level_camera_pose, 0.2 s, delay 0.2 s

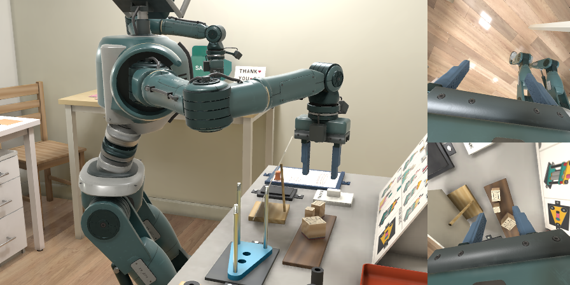R 236 346 1062, 0 100 0, 89 0 -46, 53. L 7 289 1815, 0 100 0, 8 0 -100, 110. Base. Camera 473, 0 25 97, 100 0 0
R559586516500600500589500454053 L502572704500600500508500400110 B500500500

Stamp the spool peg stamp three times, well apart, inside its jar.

R560597519500600501582500442053
